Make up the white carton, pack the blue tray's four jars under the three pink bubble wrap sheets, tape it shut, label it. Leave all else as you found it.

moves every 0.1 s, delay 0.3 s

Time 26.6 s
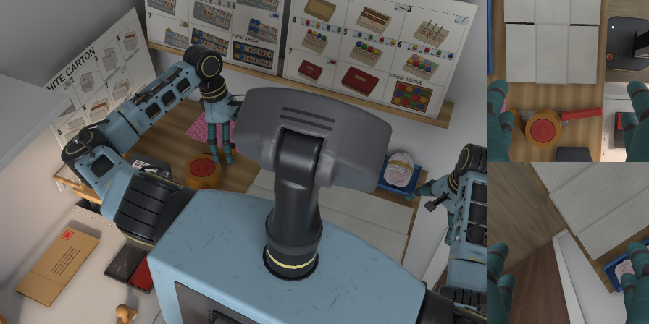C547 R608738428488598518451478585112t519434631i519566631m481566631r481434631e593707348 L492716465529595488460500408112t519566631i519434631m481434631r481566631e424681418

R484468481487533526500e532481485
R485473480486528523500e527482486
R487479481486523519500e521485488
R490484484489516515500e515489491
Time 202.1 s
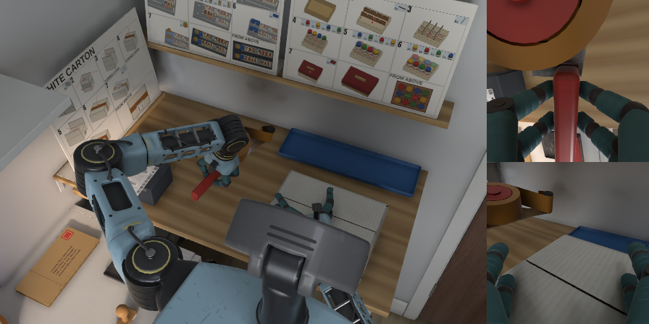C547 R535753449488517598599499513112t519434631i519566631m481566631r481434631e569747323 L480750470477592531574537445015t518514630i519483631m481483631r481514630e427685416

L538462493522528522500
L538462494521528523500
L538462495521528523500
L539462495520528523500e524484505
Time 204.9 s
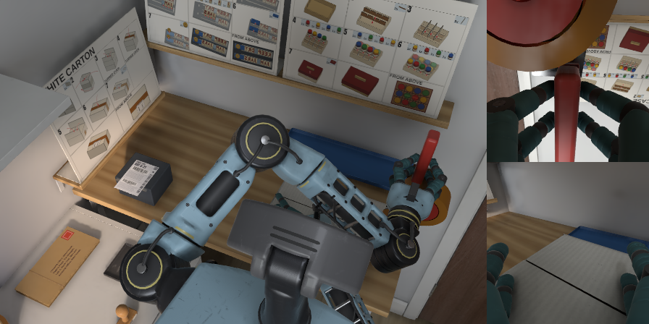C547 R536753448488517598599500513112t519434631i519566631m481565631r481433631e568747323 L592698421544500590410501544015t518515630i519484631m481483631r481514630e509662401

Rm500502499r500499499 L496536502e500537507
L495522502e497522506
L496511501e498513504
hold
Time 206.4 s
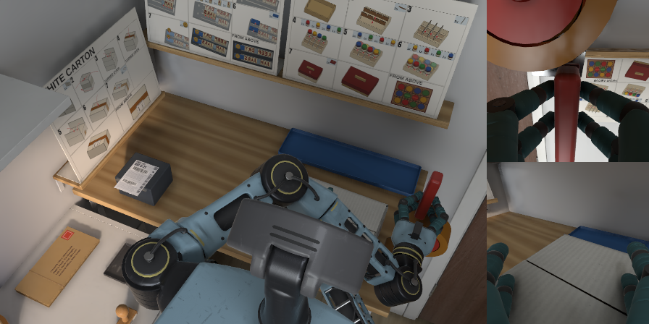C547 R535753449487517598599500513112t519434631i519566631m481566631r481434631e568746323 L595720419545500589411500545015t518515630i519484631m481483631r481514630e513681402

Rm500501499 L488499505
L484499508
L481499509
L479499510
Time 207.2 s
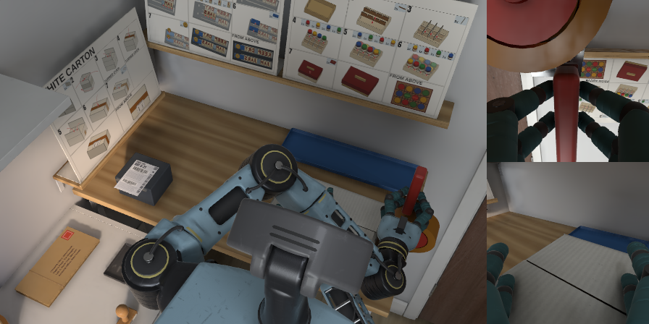C547 R535753448487517598599500513112t519434631i519566631m481566631r481434631e568746323 L587720423545500589411501545015t519514629i519483631m481484631r481515631e507679408

L491499504t500474486i500547464m500543466r500456466
Rr500500501
Rm500502499
hold
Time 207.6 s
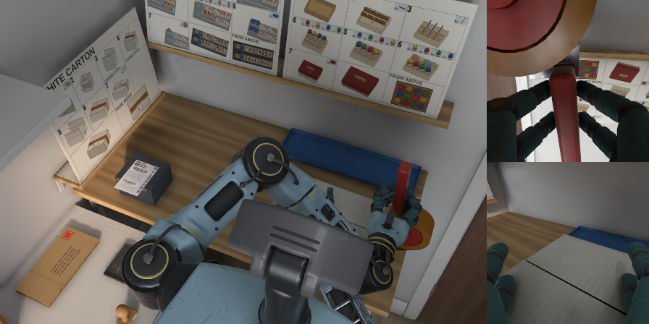C547 R535753449488517598599500513112t519434631i519566631m481566631r481434630e568747323 L583720425546500589411503546015t519512629i519481631m481485630r481516631e504678410

hold
L498496501
L498491501
L498484501
L497478500
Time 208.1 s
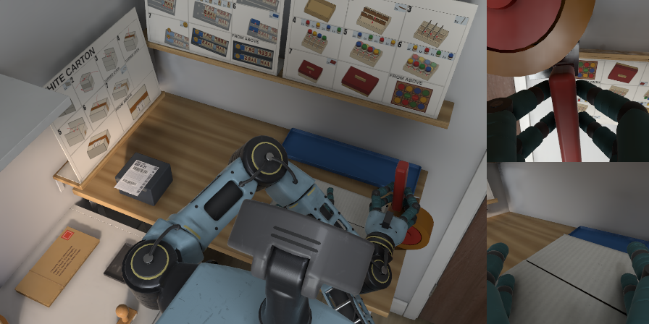C547 R535753448487517598599500513112t519434631i519566631m481566631r481434631e568747323 L582720425545500589411504545015t520512629i519481631m481485630r481516631e503677410

L498474500
L498473500
L500473500
Rr500501500 L501475499e499484497
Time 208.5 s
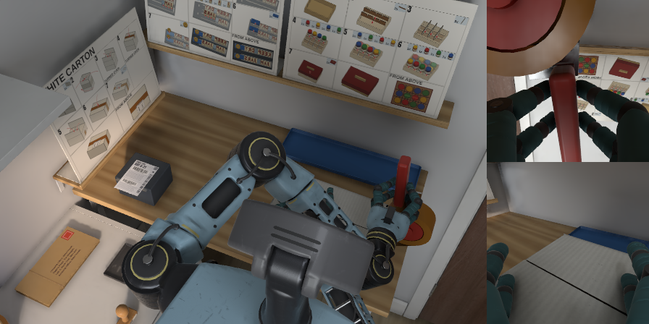C547 R535753448487517598599500513112t519434631i519566631m481566631r481434631e568746323 L582715425545500589411504545015t520512629i519481631m481485630r481516631e502675411

L501481499
Rm500502499 L500489499i500548462r500456465
L498499500
L495504501t499472484i500545464
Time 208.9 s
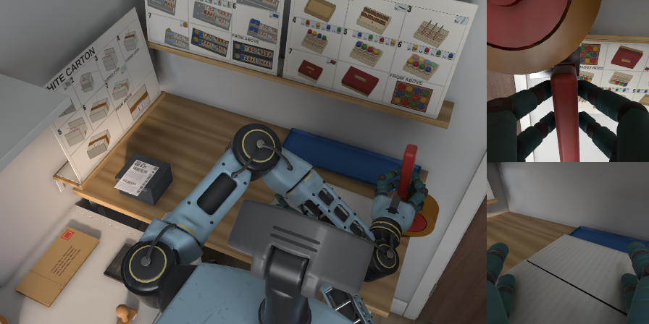C547 R535753448487517598599500513112t519434631i519566631m481566631r481434631e568746323 L583706425545500589411503545015t520513630i519482631m481485630r481515631e501671411

Rm500501500 L491507504
Rr500499500 L486505507500500499500
L481503509499500498500
L478502510498500497500
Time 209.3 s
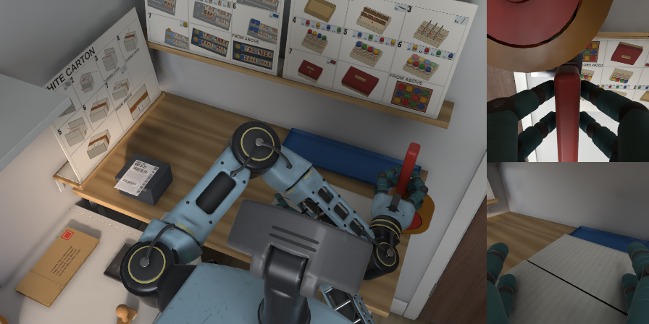C547 R535753449487517598599500513112t519434631i519566631m481567631r481434631e569746323 L582706425545500589411500545015t519515630i519484631m481484630r481515631e500669411

L477502511498500497500
Rm500501500 L477502512498499497500e481496509
L478502511
Rr500499499 L481502510499499498500
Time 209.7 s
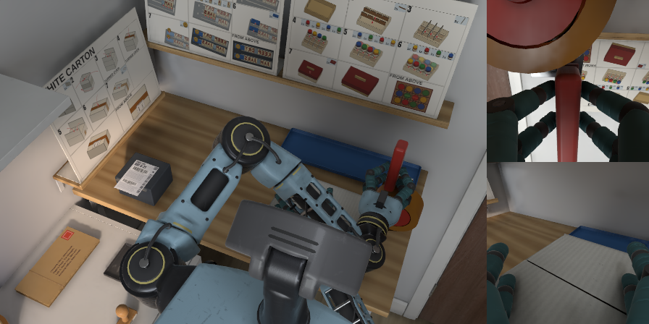C547 R535753448487517598599500513112t519434631i519566631m481567631r481434631e568746323 L576706428545500589411502545015t518515630i519484630m481484630r481515631e496668414

R501501500 L487502507499500498500
R502499500
R502495499 L498502501499500499500
R502491497500502500500m500500499
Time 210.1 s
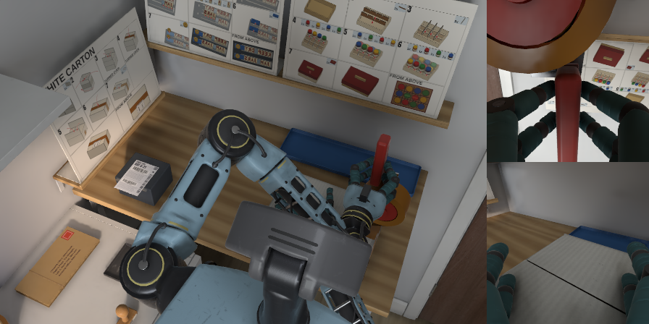C547 R535753448487517598599500513112t519434631i519566631m481567631r481434631e569747323 L569706432545499589411505545015t518515630i519484630m481484630r481515631e489667417

R502488489501505500500 L501502498
R501488479502510500500m500499500e479509478
R504492465503516500500
R508496455503521500500e450511451 L499502499
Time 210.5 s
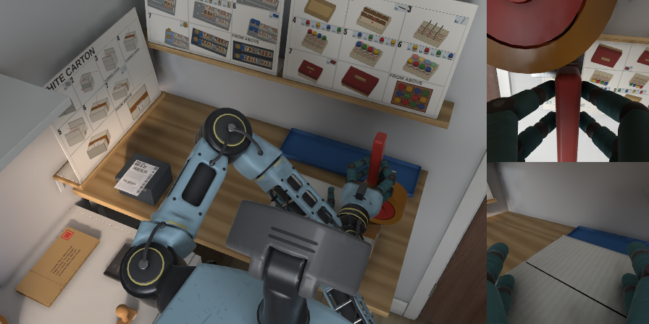C547 R536751448489517598599500512112t519434631i519566631m481567631r481433631e569747323 L568706433545500589411507545015t518515630i519484630m481484630r481515631e488667417

R515501452503524500500e452507450 Li500544466
R519505455503524500500e461502456
R519509466502519500500e474499469
R515512477502513499500
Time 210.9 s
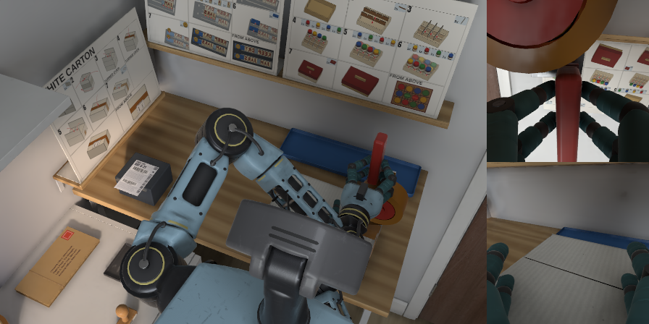C547 R538749436506515599600500494112t519434631i519566631m481566631r481433630e559751312 L568706432545500589411507545015t518515630i519485630m481484630r481515631e488667417

R509513488501508499500
R504511495
R501507499
Rr500502501
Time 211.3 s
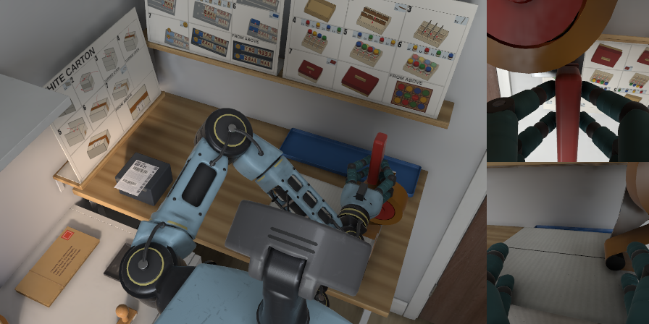C547 R545753425527512595596500473112t519434631i519566631m481566631r481433630e549751298 L568706432545500589411507545015t518515630i519484630m481484630r481515631e488667417

hold
hold
L496502502499500499500
Rr500503501 L492502504499500498500
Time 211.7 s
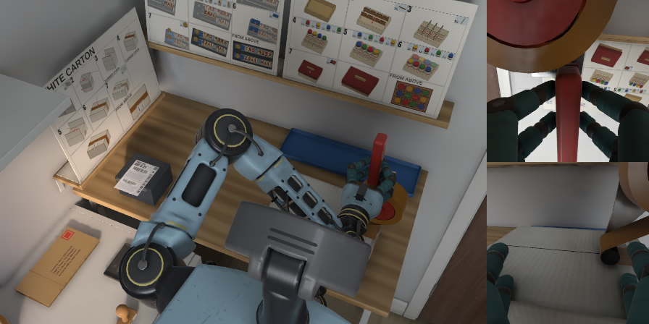C547 R545753424528511595596500471112t519434631i519566631m481565631r481433630e549751298 L568706432545500589411507545015t518515630i519484630m481484630r481515631e488667417

Rm500501499r500503502 L485503508498500496500
L479503511497500495500
Rm500502499r500504502 L473503514496500494500
L470504515496500494500e470498508
L469505516496500494500e469499507
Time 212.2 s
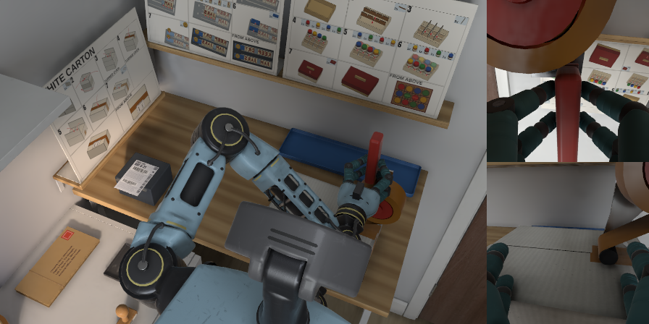C547 R545753424528511595596500471112t519434631i519566631m481565631r481433630e549751298 L566705433545499589411509545015t518515630i519484630m481485630r481515631e486667418

Rm500502500 L468505517496500494500e466499506
L467506518496499494500e464501506
Rr500504501 L466507518496499494500e459508506
L465508518497500494500e453518505
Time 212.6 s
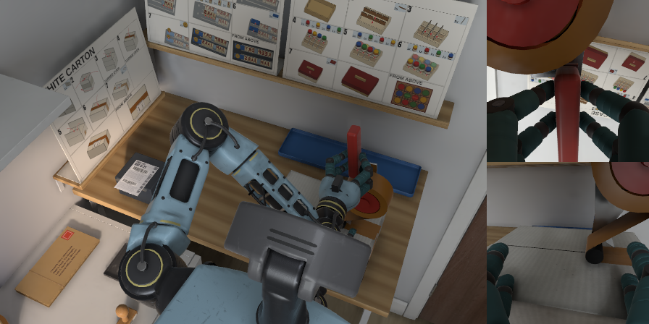C547 R545753424528511595596500472112t519434631i519566631m481566631r481433631e549751298 L557705438545499589412518545015t518515630i519484631m481485630r481516631e475666421

L465509519497500494500e445526504
Rr500504502 L465509519497500495500e445530499
L465509519497500495500e446527494
L465510518497500495500e448526489
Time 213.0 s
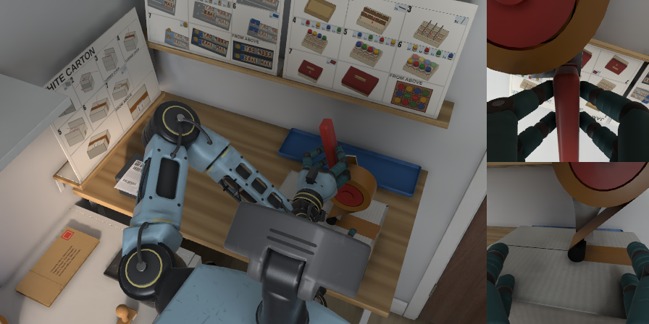C547 R545753424528511595596500472112t519434631i519566631m481566631r481434631e549751298 L545706443545500589414528543015t518514630i519483631m481485630r481516631e461668423

L465511518497500495500e450520486
L465512519496500495500e454517482
Rr500504501 L465513519496500495500t500474486i500547464e455517480
Rm500500499 L465514518497500494500
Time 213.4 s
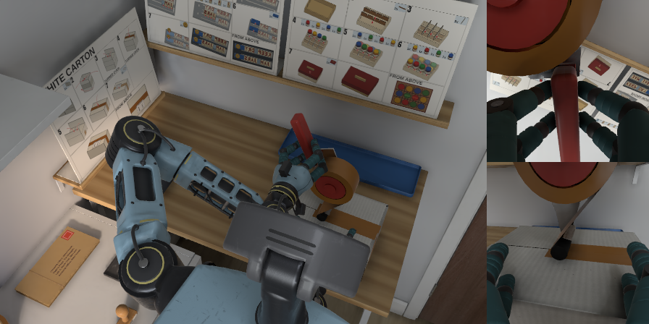C547 R545753424528511595596500472112t519434631i519566631m481567631r481434631e549751298 L533708450545499589418538542015t519513630i519482631m481485630r481516631e442677422

L465513518497500495500
L466513518497500495500
L467513518497500495500
L467513517497499495500
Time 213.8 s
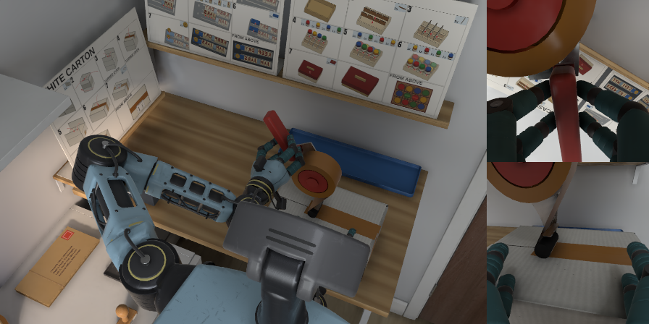C547 R545753424528511595596500472112t519434631i519566631m481567631r481434631e549751298 L521711456545500589422549539015t519513630i519482631m481485630r481516631e426683415

L468514516497499496500
L470514516497500496500
L471514516497500496500
L471514515497500496500
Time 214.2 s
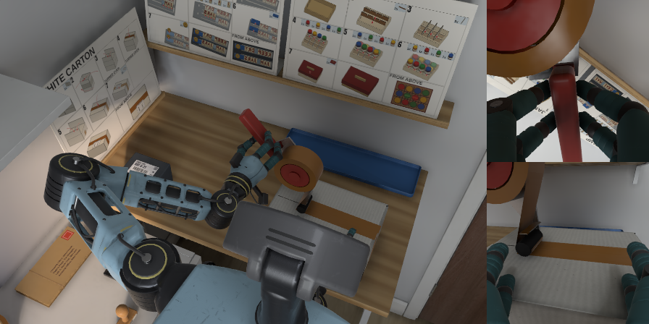C547 R545753424528511595596500472112t519434631i519566631m481566630r481434631e549751298 L509714462545499589428559537015t519512629i519481631m481485630r481516631e414686406

L471514515497500496500
R502505499499501500500m500500501 L472514514497500496500
L474513514497500497500
L476513513497500497500t499476487r500454464
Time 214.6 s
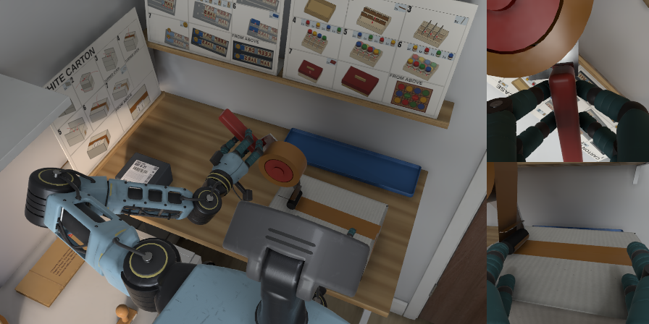C547 R545753424528511595596500472112t519434631i519566631m481566630r481434631e549751298 L499718467545499589435568533015t519512629i519481631m481486630r481517631e407687399

Rm500499500 L477512512498500496500
L478512511498499496500
L479512511497499496500
L480512511497500496500
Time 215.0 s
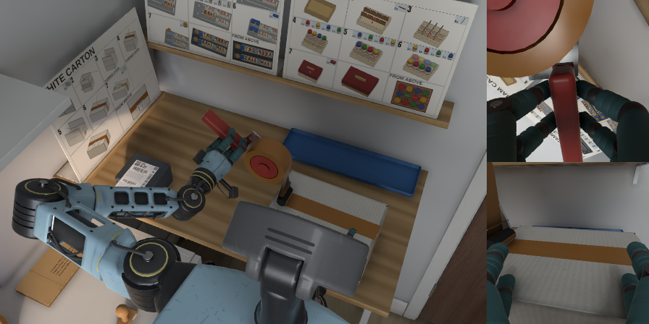C547 R545753424528511595596500472112t519434631i519566631m481567631r481434631e549751298 L490721472545500589441575530015t519512630i519481631m481486630r481517631e403687393

L481513510497500495500
Rr500504502 L482513510497500494500
L486513508496500493500
L492510505496500492500t500469484i500542467m500542467
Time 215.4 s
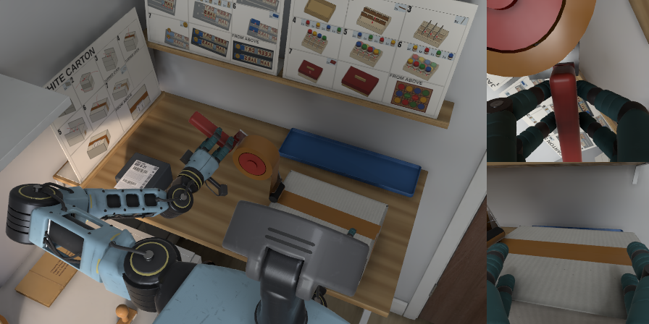C547 R545753424528511595596500472112t519434631i519566631m481566631r481434631e549751298 L482725475545500589449582526015t519513630i519482631m481485630r481516631e402688390

L499510500495500492500
L507507496496500493500
L514503493497500494500
L519498491498500496500
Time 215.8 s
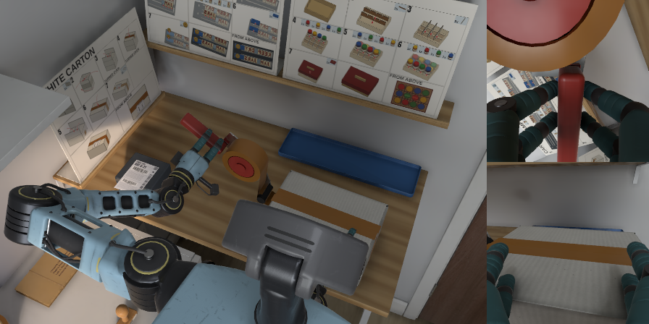C547 R545753424528511595596500472112t519434631i519566631m481566631r481434631e549751298 L476730478545500589457587522015t518517631i519486630m481485630r481516631e402688390

L519496490
Rm500499501 L518499491t501468483i500540468
Rr500504501 L515503492
Rr500504501 L511507494t502466482i500538470m500544466r500457466
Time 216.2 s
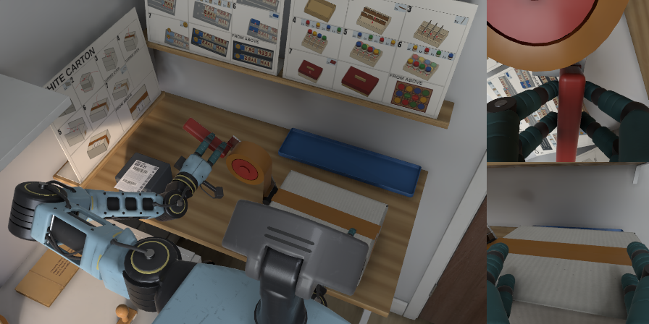C547 R545753424528511595596500472112t519434631i519566631m481566631r481434631e549751298 L479731477545500589461590520015t518518631i519487630m481484630r481515631e403688392

L508507496
Rm500496501 L505505497
Rr500502500
Rr500501500
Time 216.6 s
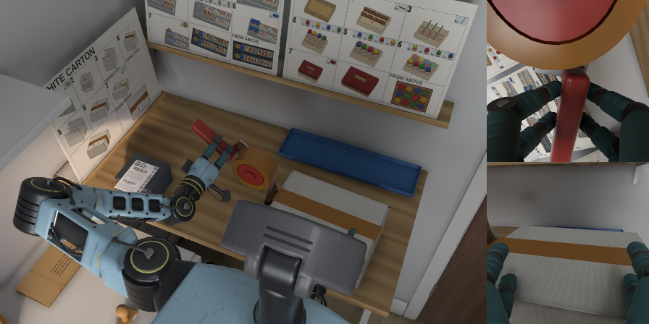C547 R545753424528511595596500472112t519434631i519566631m481568630r481436632e549751298 L483732475544500590459589520015t517520632i519489630m481483630r481514631e405688395

Rm500495502
R501505499
Rm500495502r500500501
Rm500494502 Li500537471
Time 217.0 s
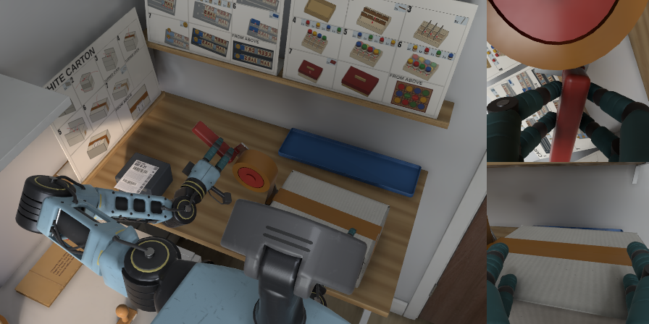C547 R545753424528511595596500472112t519434631i519566631m481568630r481436631e549751298 L484734475545500590459589521015t517520632i519489630m481483630r481514631e406688396

Rt500503500i500496500m500492501r500504500
Rt500513500i500488500m500486500r500511499 L501500499
Rt500513500i500488500m500486501 L497502502
Rt500512500i500489500m500485501r500513500 L489504505
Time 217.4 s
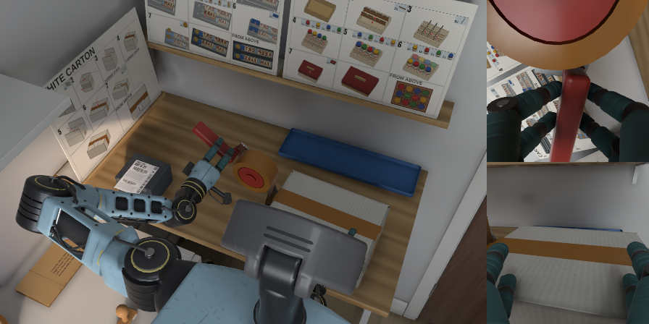C547 R545753424528511595596500471112t519435631i519565631m481567630r481435632e549751298 L484734475545500590459589521015t517520632i519489630m481483630r481514631e406688396

Rt500512500i500489500m500484502r500516502 L481504509
Rt500512500i500489500m500484502r500517502 L472501513499500498500
Rt500512500i500489500m500484501r500517502 L465496517500499501500t501466481i499539470m499543467r499456464
R502502499498499500500t500512500i500489500m500485501r500516502 L462487519501498502500
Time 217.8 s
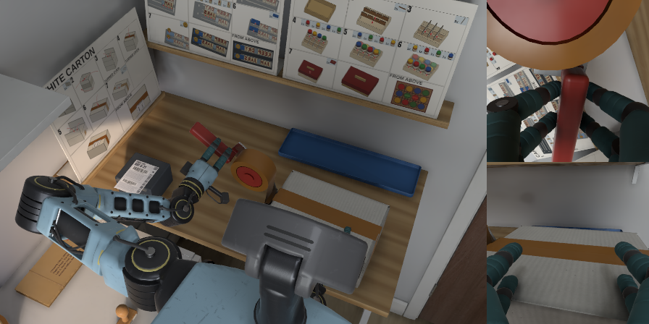C547 R545753425529511595596500471088t519449631i519553631m481560630r481439629e549751298 L482735476545500589460589520015t517519631i519488630m481484630r481515631e405688396

R504497500497498501500t500512500i500489500m500485501r500516501 L462480519501495502500
R508487501495495501500t500512500i500489500m500485501r500515501 L471482515498489495500t501467482i499540470m499543467r499456465
R511477502494493501500t500511500i500488500m500487501r500513501 L482490510495483487500
R517469500491491501500t500505500i500488500m500488500r500512500 L493500505491478478500
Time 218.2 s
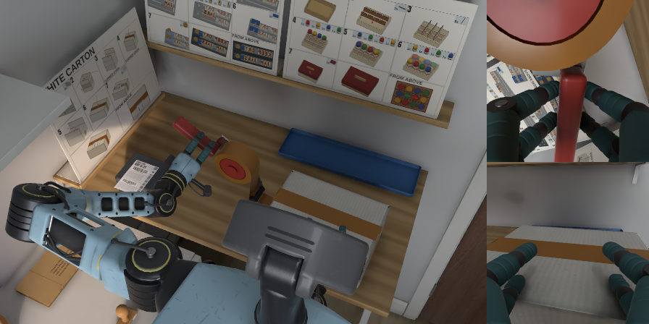C547 R545753425528512595596500472059t519464631i519540631m481550630r481448630e549751298 L470733482544500590458589520015t518518631i519487630m481484630r481515631e402688391

R523468496488491500500t500503500i500494500m500488500r500512500 L500508501488475473500
R534472488484491497500i500495500m500488500r500512500 L503513499487473470500
R544477481480492493500t500501500m500495500r500511500e555498513 L504516499486472469500
R550482479478493492500m500495500r500505500e554495516 L504517497485471470500
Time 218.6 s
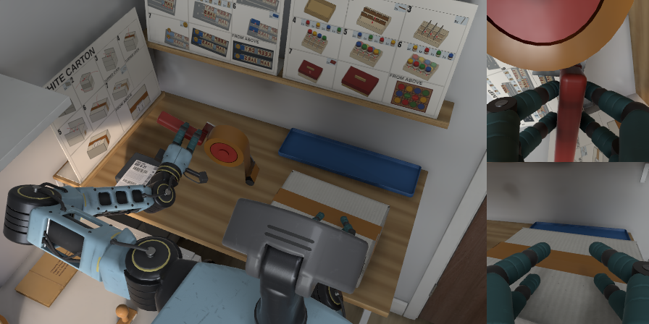C547 R549746425521521596598499479035t519476631i519527632m481534631r481464631e553752299 L463731486526501597470595507015t518518631i519487630m481484630r481515631e401687389

R550485482477494492500m500499500e547491522 L504518494484470471500
R537485500480496497500t500504499i500493498m500493498r500505498e530488537 L504521490481470474500
R522484520483498503500t500501500i500499500m500497500r500503500e513484552 L505523487479470476500
R505483541487499510500e498480565 L505524486477470477500
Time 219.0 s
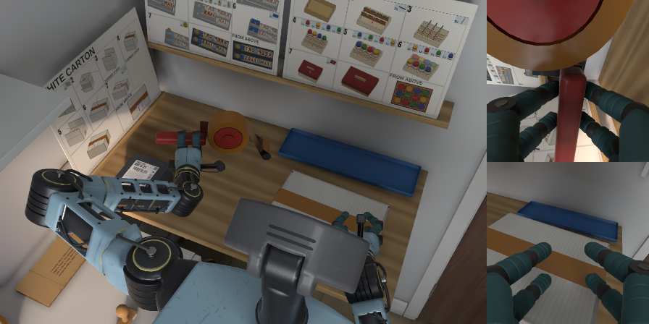C547 R564739420514541590599488490031t519477631i519524631m481526631r481474631e571751303 L463736487495513599506599487015t518518631i519487630m481484630r481515631e408688399

R495483553490498514500e491474567 L505525485477470478500
R494484551493493513500t500499500e496472557 L505525484477470478500
R499487541495485510500i500501500 L506525483477470478500
R510491525497475506500 L505524483476470478500
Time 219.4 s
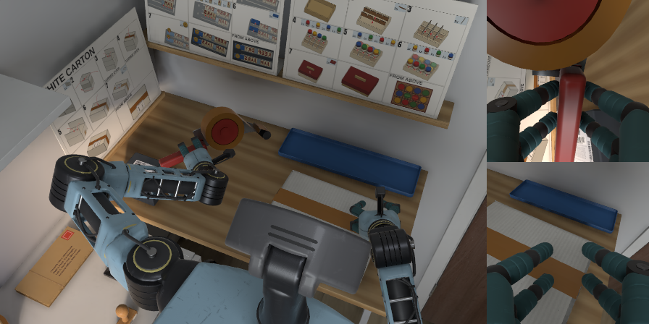C547 R570734431507560580600493496028t519478631i519522631m481523631r481477631e577744325 L463747483466546582544585471015t518518631i519487630m481484630r481515631e419688410

R519494512499467502500 L505523483476471478500
R525497504500463500500 L504520485475476477500t501467481i499541469m499543468r499456464
R525498500501462499500 L504516487475481474500
R521498499502468499500 L503510490474487472500
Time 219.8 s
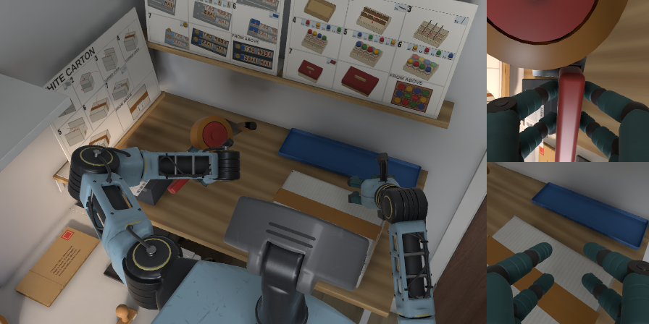C547 R570731442486565575599502516030t519477631i519523631m481523631r481477631e579738335 L464756478457572555570565471015t518517631i519486631m481484630r481515631e424688413

R515497499502476499500 L502506492475493469500
R509498498501487500500 L502511494478497471500
R505499498500494500500 L502521495483499476500i499542468m499543468r499456465
L502531496489499484500i499542467m499543467r499457464
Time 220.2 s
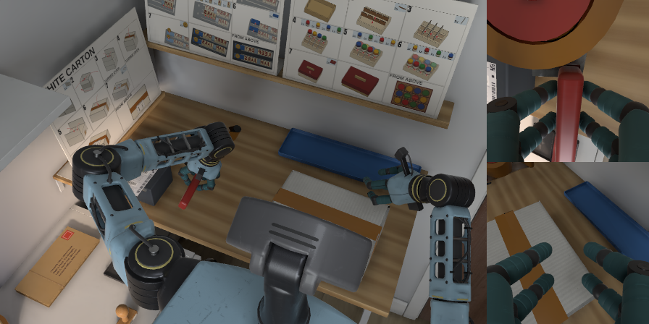C547 R577730443458565563583500555030t519477631i519523631m481523631r481477631e589730339 L465762474473594520591532474015t518517631i519486631m481484630r481515631e424688414

L502536497495500491500e510510506
L502532497
L501524498
L501514497t501469482i499543467m499543468r499457465
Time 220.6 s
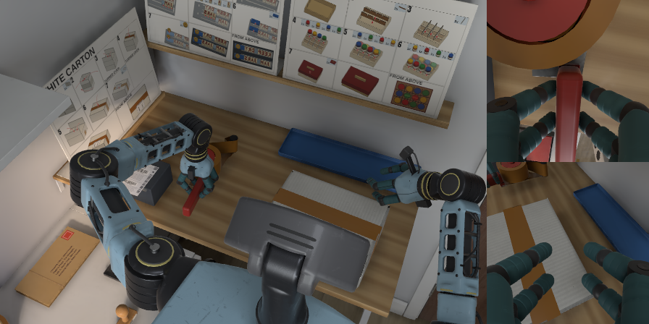C547 R578730443453564560578500562030t519477631i519523631m481523631r481477631e592727341 L466770472499600499596501473015t518516631i519485631m481484630r481514631e423690413

L500508498
Li499543466m499544467r499457465
hold
L501500498500500500500
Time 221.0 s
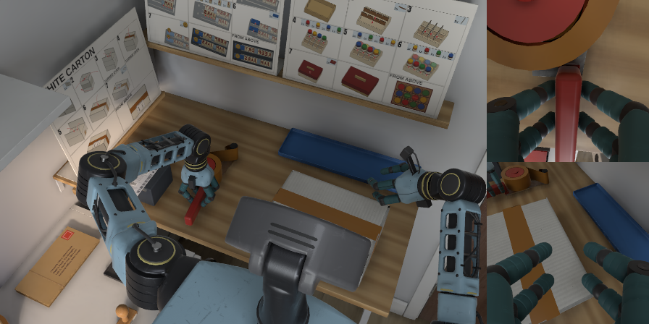C547 R579730443453565560578500562030t519477631i519523631m481523631r481477631e592727341 L466779472501600499596499472015t519516630i519485631m481483630r481514630e426693414

hold
L500499498
hold
Le502505501
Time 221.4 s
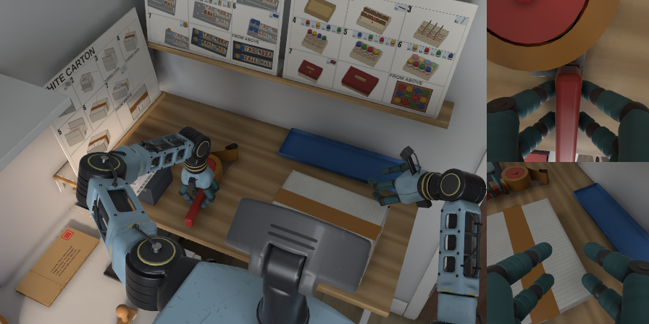C547 R579730443453564560578500562030t519477631i519523631m481523631r481477631e592727341 L466780472501600500596499472015t519516630i519485631m481484630r481514630e426693414

Le500512498
Le499518496
Le499520495
Le500523494
Le501522494
